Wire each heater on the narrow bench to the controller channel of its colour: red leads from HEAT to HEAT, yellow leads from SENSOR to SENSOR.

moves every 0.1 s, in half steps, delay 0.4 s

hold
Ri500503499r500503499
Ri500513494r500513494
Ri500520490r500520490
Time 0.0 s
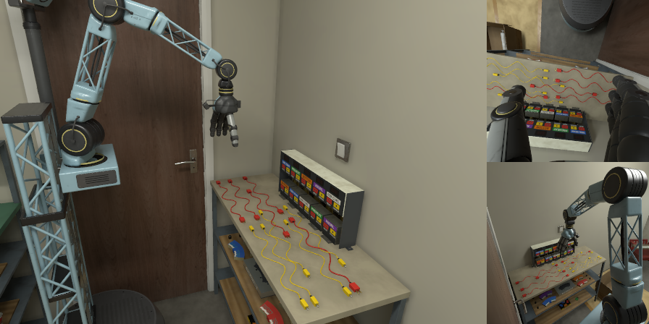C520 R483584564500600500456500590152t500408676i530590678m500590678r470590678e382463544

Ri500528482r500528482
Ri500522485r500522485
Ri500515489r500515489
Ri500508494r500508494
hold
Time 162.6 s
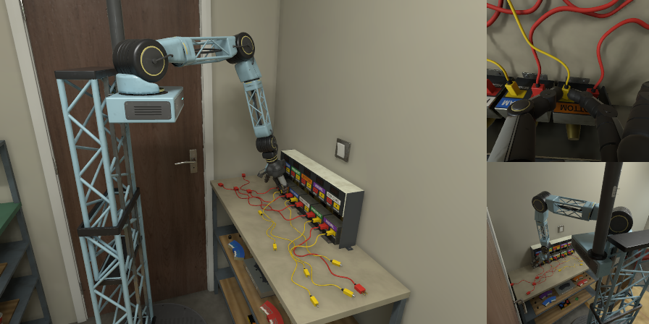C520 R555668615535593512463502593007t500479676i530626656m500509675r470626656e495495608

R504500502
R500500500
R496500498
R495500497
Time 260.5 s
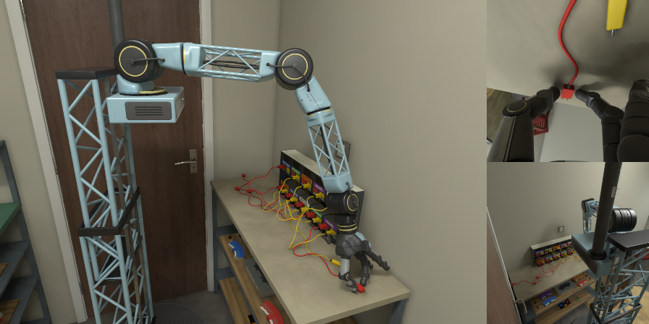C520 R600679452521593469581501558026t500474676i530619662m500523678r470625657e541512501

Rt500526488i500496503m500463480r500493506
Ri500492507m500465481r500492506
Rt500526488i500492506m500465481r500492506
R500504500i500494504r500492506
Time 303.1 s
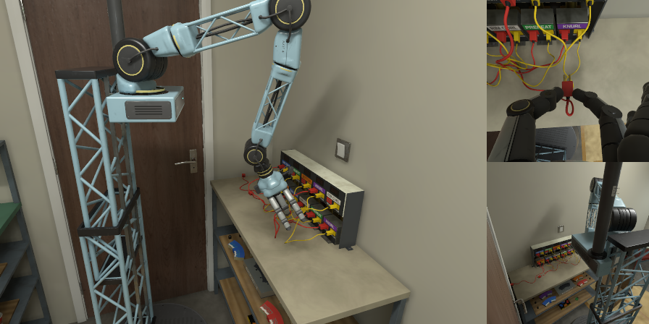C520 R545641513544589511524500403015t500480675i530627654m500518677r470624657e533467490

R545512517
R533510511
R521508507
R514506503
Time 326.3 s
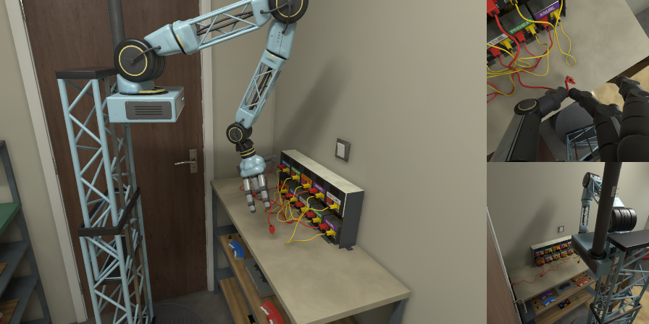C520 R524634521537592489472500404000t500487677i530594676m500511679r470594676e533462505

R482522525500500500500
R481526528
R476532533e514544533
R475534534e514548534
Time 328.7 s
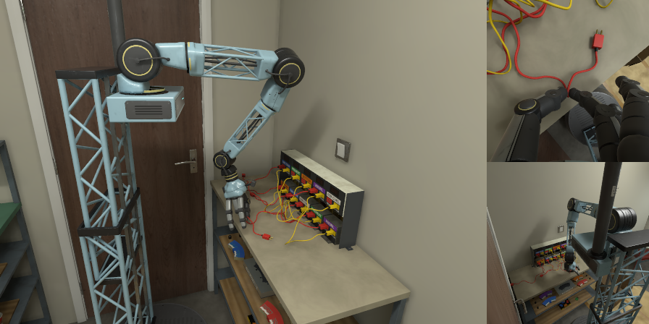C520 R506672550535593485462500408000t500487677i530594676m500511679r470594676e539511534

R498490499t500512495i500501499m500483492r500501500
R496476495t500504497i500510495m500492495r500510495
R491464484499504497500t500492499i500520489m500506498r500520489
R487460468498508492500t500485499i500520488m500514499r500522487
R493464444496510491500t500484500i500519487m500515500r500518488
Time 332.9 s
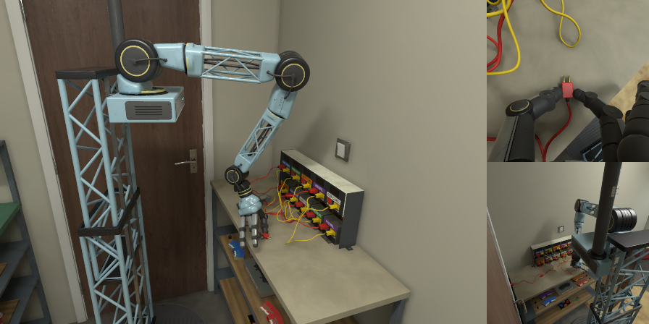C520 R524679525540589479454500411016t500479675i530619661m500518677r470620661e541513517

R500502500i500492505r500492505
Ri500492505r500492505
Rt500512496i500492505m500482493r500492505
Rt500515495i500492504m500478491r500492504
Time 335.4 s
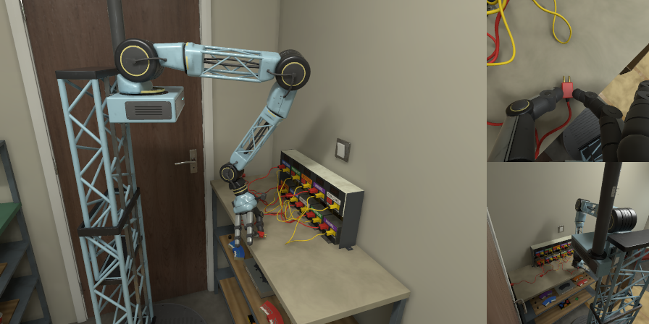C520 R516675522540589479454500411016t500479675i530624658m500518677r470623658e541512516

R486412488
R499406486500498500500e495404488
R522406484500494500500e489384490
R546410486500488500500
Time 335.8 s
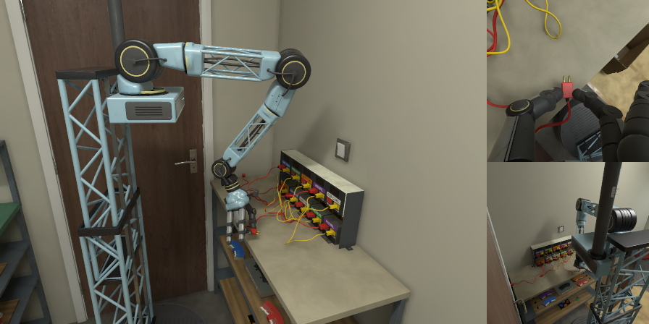C520 R509666520540589479454500411016t500479675i530624658m500518677r470624658e541506513

R567426488500482500500
R583440492500476500500
R595456496500472500500
R602468500500470500500
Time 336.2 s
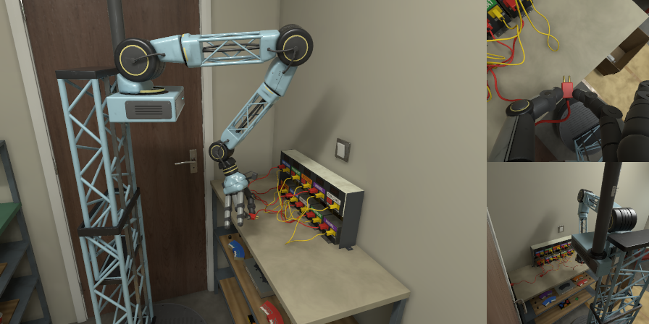C520 R510649517541589480456500410016t500479675i530624658m500518677r470624658e540489511

R605480503500470500500
R604490508500472500500
R604498510500472500500e491480500
R602506513500472500500
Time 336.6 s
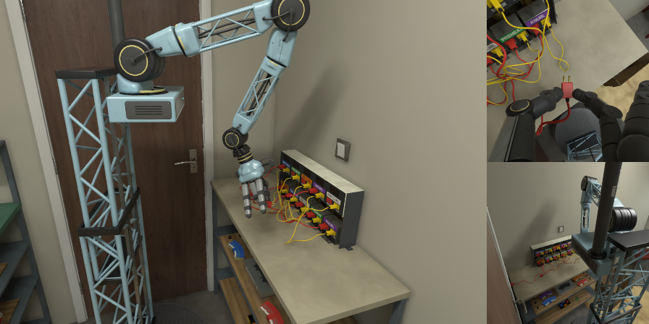C520 R527635516544589487472500404016t500479675i530624658m500518677r470624658e534466507

R594512516500470500500
R578514514500472500500
R562514510500472500500
R547514509500474500500
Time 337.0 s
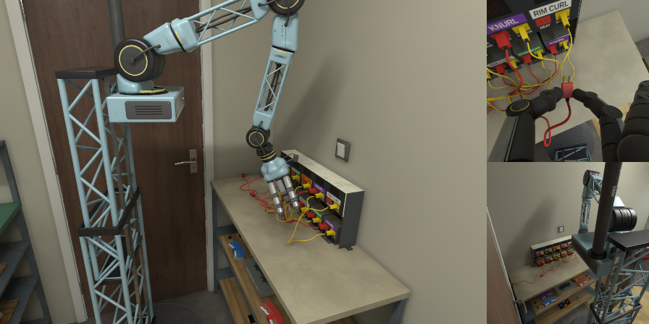C520 R553633518546589498496500400016t500479675i530624658m500518677r470624658e531457506

R534512509503482499500
R523508508503490499500
R513506505
R507504504500498500500
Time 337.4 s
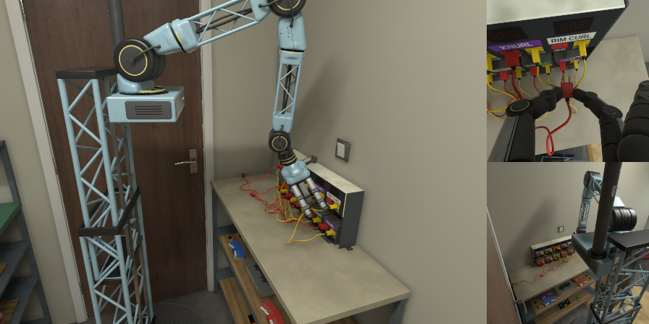C520 R567636521545589506515499401016t500479675i530624658m500518677r470624658e532459504

hold
R502500501
hold
hold
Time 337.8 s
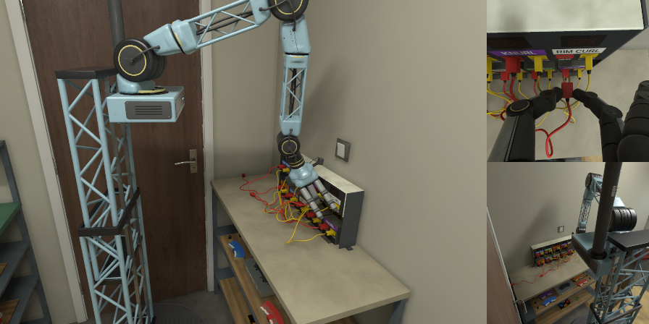C520 R573638523544589511524500403016t500479675i530624658m500518677r470624658e532462500

R509500505496500498500
R520500509493500496500
R525500513490500497500
R523500512492500498500
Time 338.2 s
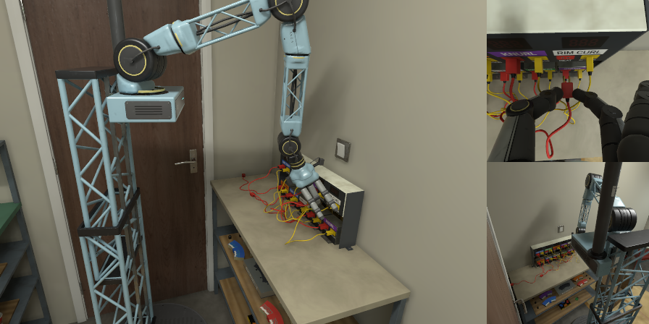C520 R574638523544589511525500403016t500479675i530624658m500518677r470624658e533462500

R524498510495500497500
R523498508496500498500
R521500507
R521500507
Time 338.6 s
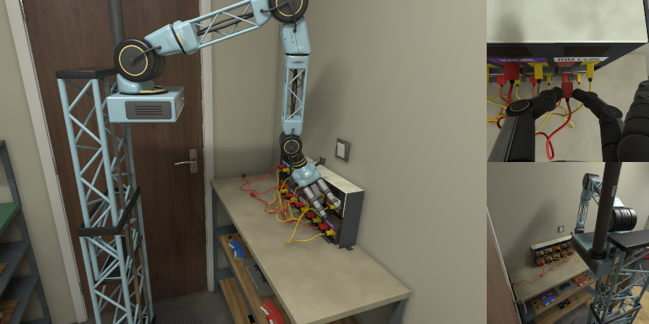C520 R578638525545589507525495403016t500479675i530624658m500518677r470624658e533463510

R520500509
R523500508
R528504508
R525506509
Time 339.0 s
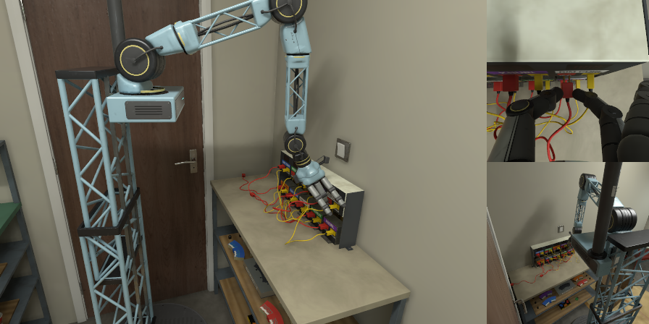C520 R583638527546589505525493403016t500479675i530624658m500518677r470624658e533463514

R528502508
R528506508
hold
hold
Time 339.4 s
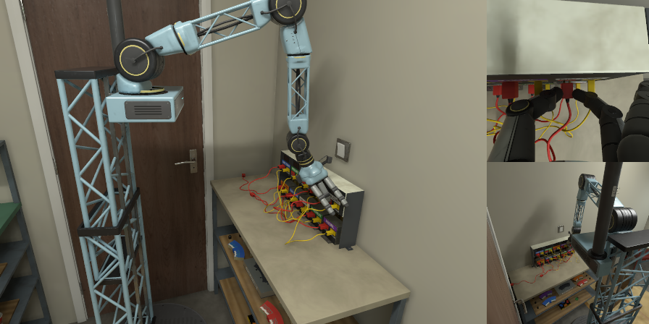C520 R585639527546589505525493403016t500479675i530624658m500518676r470624658e534464515

R518504505
hold
hold
R512504502
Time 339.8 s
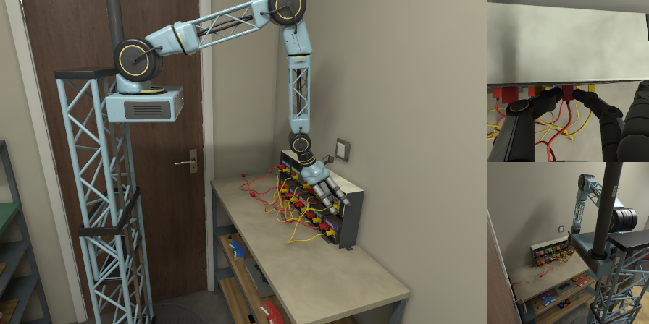C520 R587639528546589505525493403016t500480674i530624658m500519676r470624658e534464515

R506502501
R501502498
R496500498
R496500498e500500509
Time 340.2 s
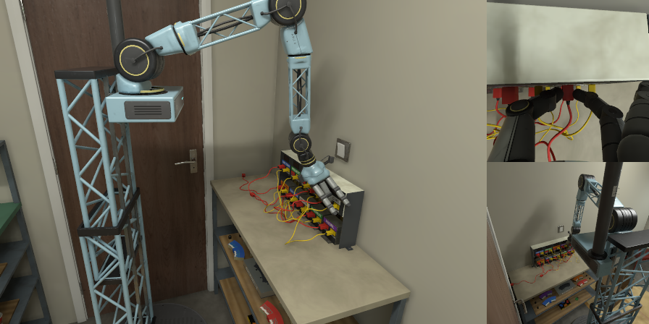C520 R587638528546589505525493403016t500480674i530624658m500519676r470624658e534464515

R496500498e500500509
Re500500500
hold
R495500497
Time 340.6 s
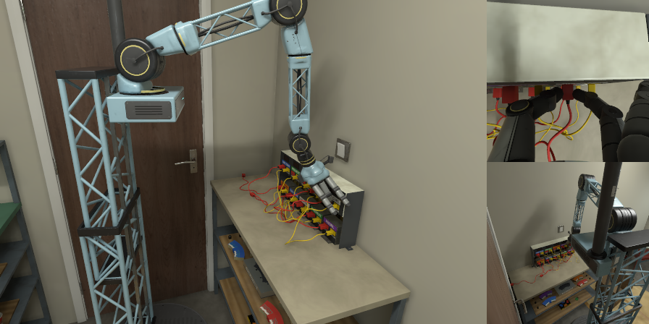C520 R586638528546588505525493403016t500479675i530624658m500519677r470624658e534464516

hold
Rt500494500i500503497m500500499r500503497
Rt500487500m500508499
Rt500486499i500503497m500507498r500503497
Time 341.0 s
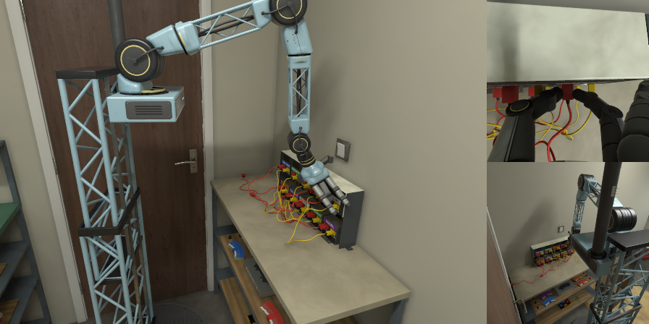C520 R586638528547588505525493403016t500479675i530624658m500518677r470624658e534464516

Rt500487499i500503497m500507498r500503497
R500500500t500498500m500503501
Rt500505501m500500502
Rt500510502i500503497
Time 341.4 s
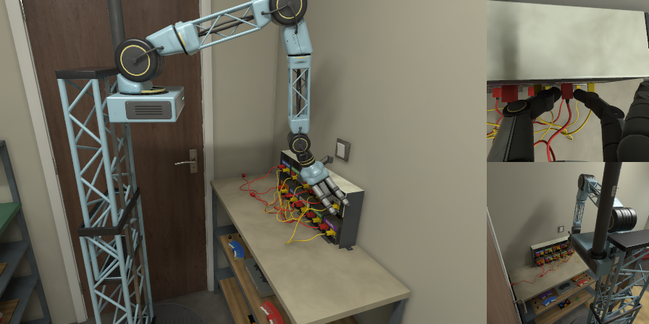C520 R586638528546588505525493403029t500471675i530624657m500523675r470624657e534464515

Rm500498502r500503497
hold
hold
R500500500r500503497
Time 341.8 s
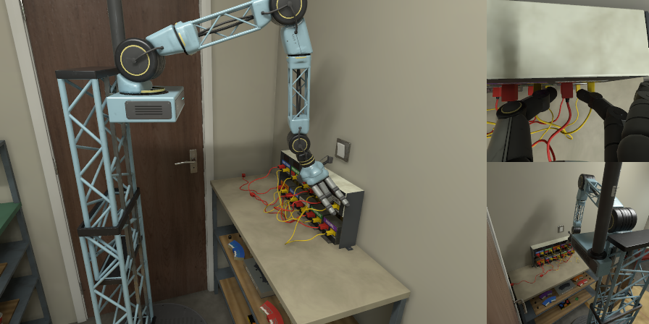C520 R586638528546588505525493403034t500469675i530625657m500526676r470624657e534464515

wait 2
R492492498t500496500i500501499m500501500r500500499
R484480496
R471468496498496499500r500501499
R458462498496488500500i500501499r500502498
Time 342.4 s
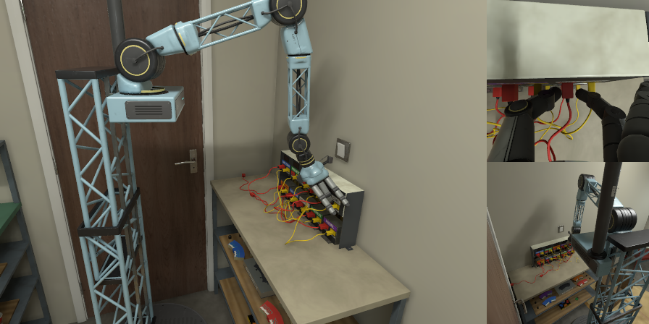C520 R586638528546588505525493403025t500476676i530625657m500525678r470625657e534464515

R452462502493480501500
R452464506493472501500r500504496
R450466510491464500500
R449468511488458498500
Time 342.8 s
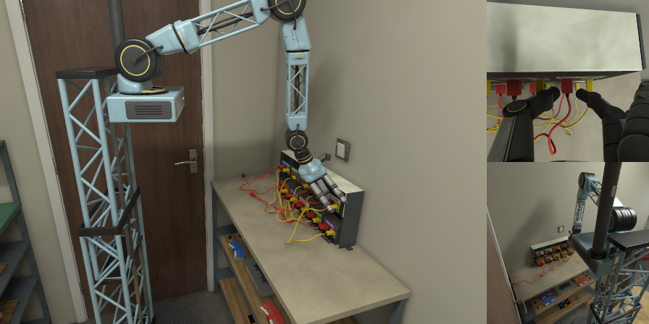C520 R581634527546588505527492404029t500473676i530624657m500525678r470622660e531457515

R449470516486454497500r500503497
R447472519485450499500
R448474522487450500500
R449476523488450498500e481472526
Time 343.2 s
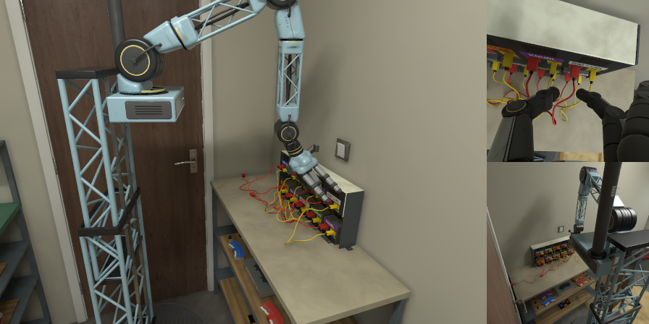C520 R570626528545589510549485414030t500472676i530624658m500525678r470621660e527449516

R450478526487450495500r500503497e482476534
R450478530487450495500e482476534
R449480532487450495500
R452482531487450495500r500503497
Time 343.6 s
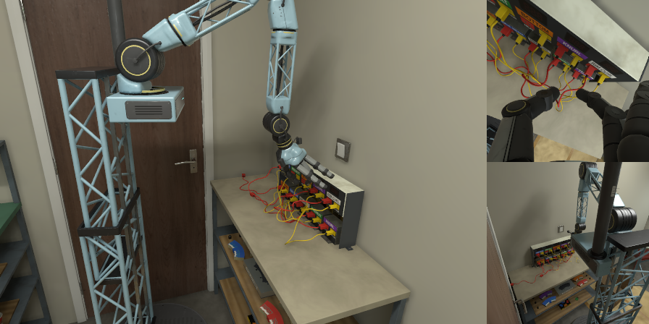C520 R558620533542589517576476440030t500472676i530624658m500525678r470620661e523442520

R454482535488450493500
R453484538488448493500r500503497
R454486539488448493500r500507494
R458488541488450493500r500507494
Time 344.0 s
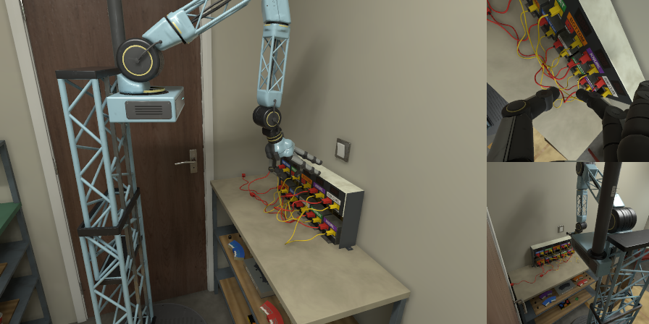C520 R548616538539589522590468471030t500472676i530624658m500525678r470619662e520438527

R459490544490450493500
R460490546490450493500e477494556
R461492547489450490500
R462494550489450490500
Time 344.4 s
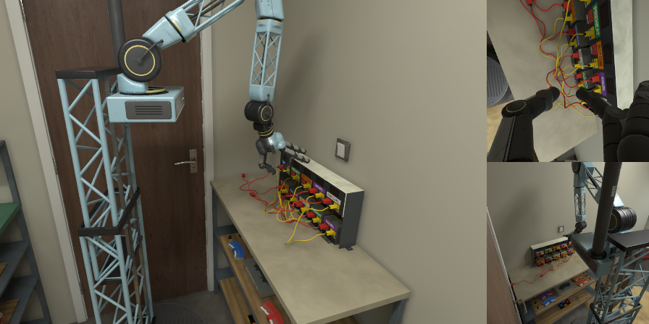C520 R538612546534590528592462510030t500472676i530624658m500525678r470618663e516435536

R464496551491450491500
R467498553491450491500
R472500553491450491500
R473502556492450489500
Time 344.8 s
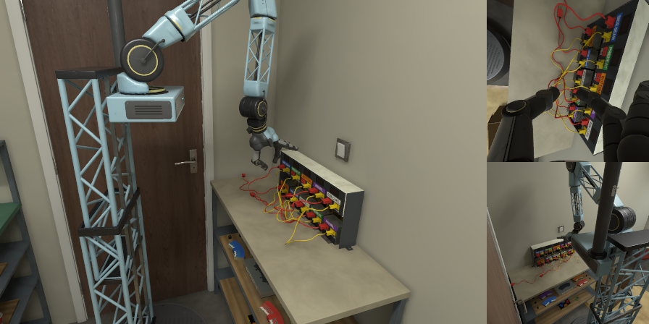C520 R528610558528590533575458551030t500472676i530624658m500525678r470625657e509433552

R475504557492450489500
R476508558492448489500
R481510558495448488500e472512557
R483512557495450488500e471514555
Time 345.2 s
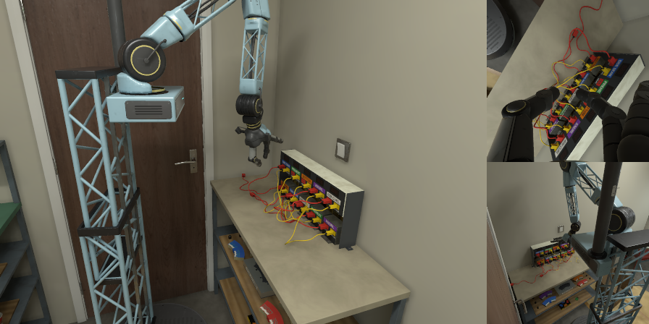C520 R521609569521591537547458578030t500472676i530624658m500525678r470625657e503433563

R485514558495450488500e474516549
R487516559495450488500
R491520559496450486500
R494524558496450486500
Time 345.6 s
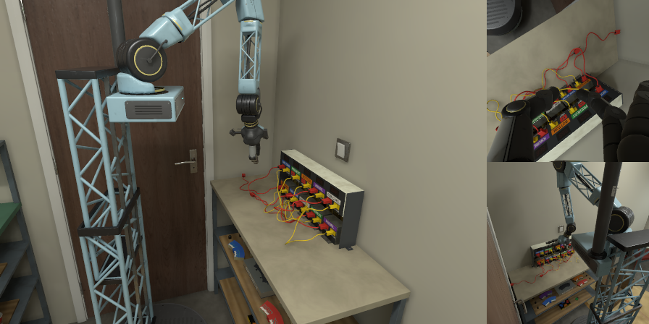C520 R516611582515591539509459591030t500472676i530624658m500525678r470625657e497435575

R495526556498450487500
R499530554498450487500
R501532553498450487500
R501534553499450488500
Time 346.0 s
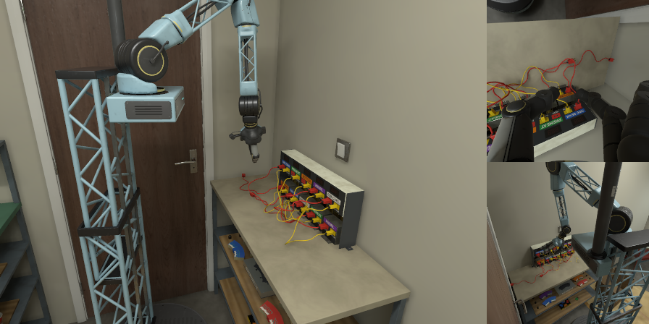C520 R513615593509591540475463590030t500472676i530624658m500525678r470625657e493438583

R503538549499448488500e489544542
R505542546500448487500
R506544544500450487500
R508546540500450487500
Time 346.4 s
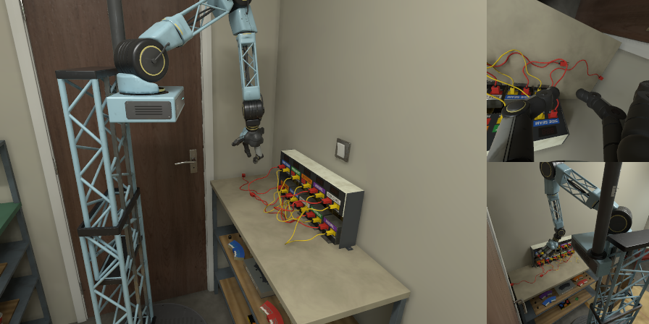C520 R513621605502592540440469574030t500472676i530624658m500525678r470625657e490445592

R508548536502450488500
R507552533502450488500
R507554529502450488500
R508556527502450488500
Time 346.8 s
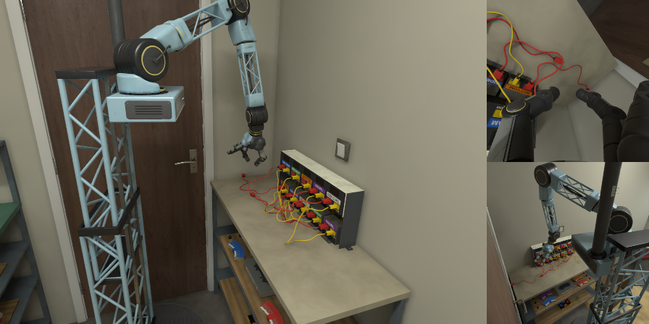C520 R514632617494592539411478540030t500472676i530624658m500525678r470625657e488458603

R508556523505450487500e495564527
R508558520505450487500e493568526
R505560516504452488500
R504560514503456490500
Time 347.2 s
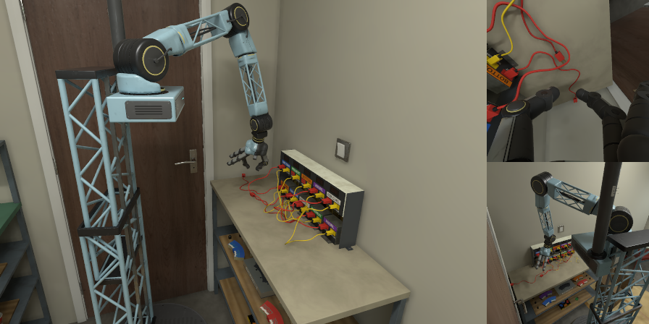C520 R515643624488592537401486503030t500472676i530624658m500525678r470625657e488472608

R505554507503464490500
R504548505504474493500
R501536503503484495500
R500528500502490496500
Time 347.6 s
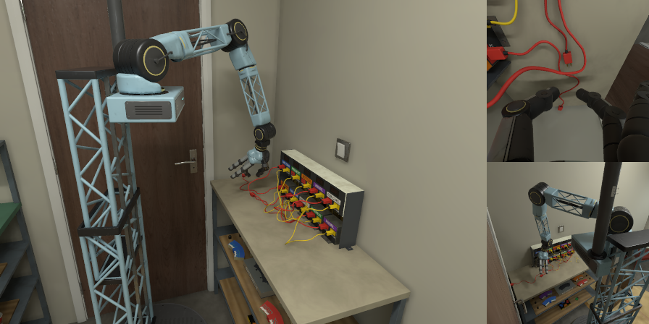C520 R516656628482593534406495466030t500472676i530624658m500525678r470625657e487487613

R502518501
R501512498
R500506500500500500500
hold
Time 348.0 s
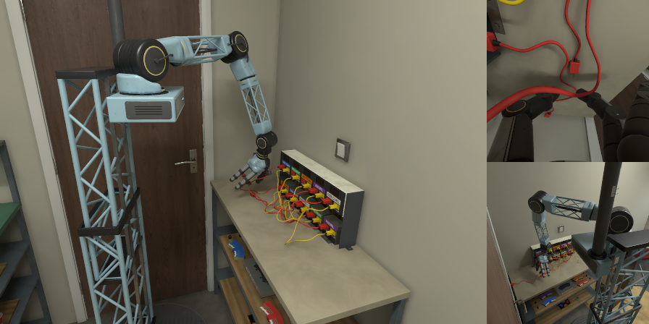C520 R517666629481593532414500449030t500472676i530624658m500525678r470625657e488495614

R500500500
hold
hold
R501502489500496500500
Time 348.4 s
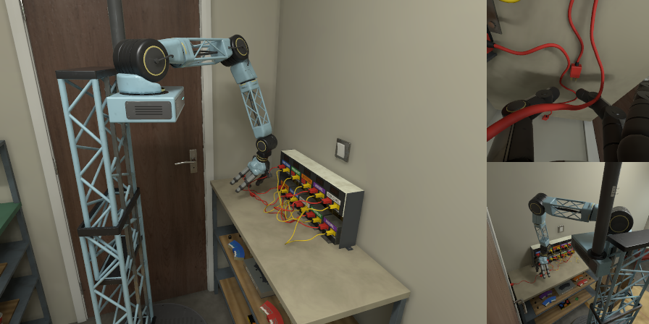C520 R517668629481593532415500448030t500472676i530624658m500525678r470625657e488497614

R501506478500490500500
R502510474500488500500
R501512476500488500500
R501516480500490500500
R501520485500492500500
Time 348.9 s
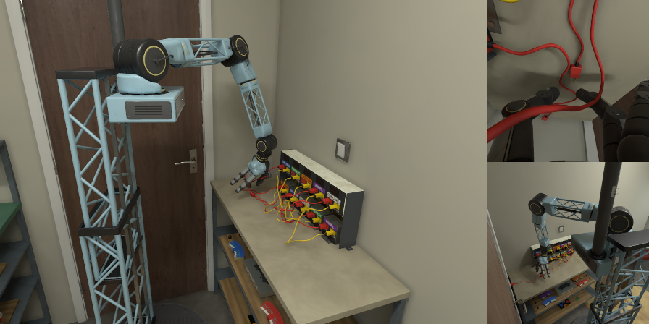C520 R517669628480593531416500446030t500472676i530624658m500525678r470625657e489498613

R500520491
R500516496
hold
R500502500
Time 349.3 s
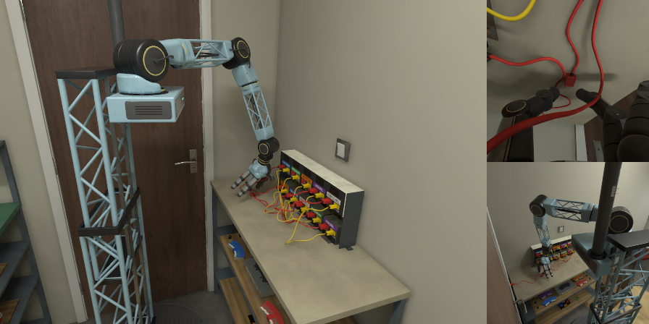C520 R518671624478593530420500440030t500472676i530624658m500525678r470625657e490501613

hold
hold
hold
R500504500
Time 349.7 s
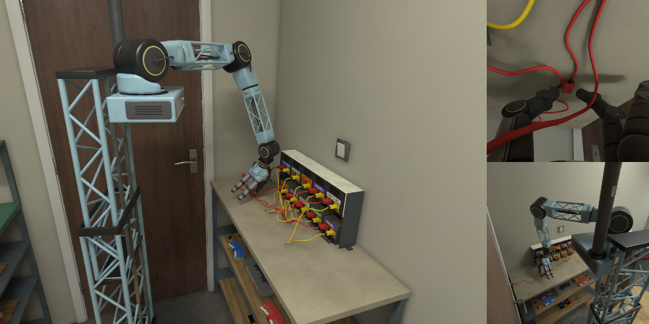C520 R518675623477593530421500438030t500472676i530624658m500525678r470625657e491504612

R500510500
R498512499
R500510500
R500510500
R499512497
R499512497
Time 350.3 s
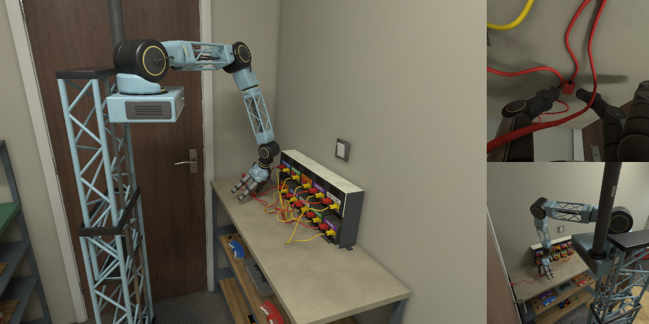C520 R518676623477593529421500438030t500472676i530624658m500525678r470625657e491505612

R500512500
R500500500
hold
hold
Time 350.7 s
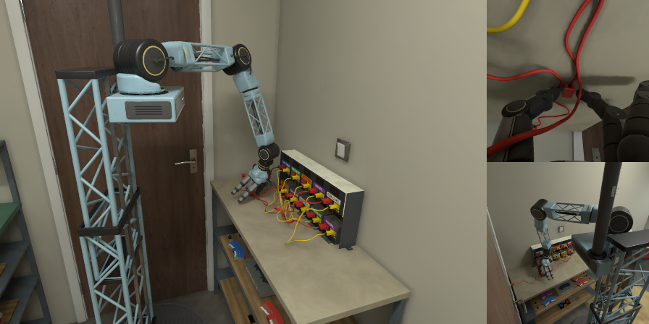C520 R518679622477593529421500438030t500472676i530624658m500525678r470625657e492508612

hold
hold
hold
Rt500501500i500501499
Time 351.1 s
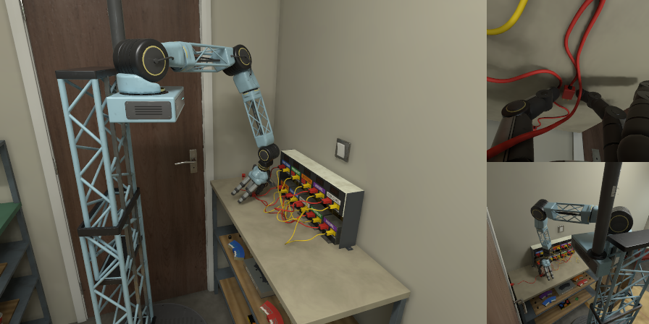C520 R518679623477593530421500438030t500473676i530624658m500526678r470625657e492507612

Rt500504500m500496500
hold
Rt500505500m500495500
Rt500505500m500495500
Rm500495500
Rt500507498i500500499m500490497r500499501
